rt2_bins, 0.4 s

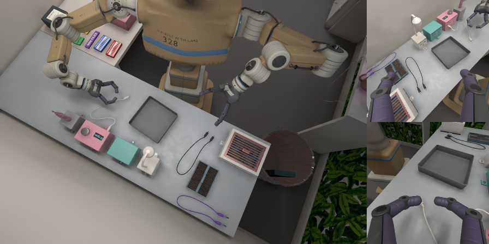R 314 -322 91, -4 77 -63, 100 5 0, 21, tips 0 -19 130, 0 19 131. L 372 154 310, 43 -53 -73, -83 -55 -9, 126, tips 0 75 146, 0 -74 147. Base. Camera 656 79 1087, -25 -3 -97, -18 98 2

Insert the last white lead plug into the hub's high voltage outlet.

0 121 129 101 129 129 187 211 128 128 128 128 128 128 128 128 128 128 128 128 0 128 128 128 128 128 128 128 128 128
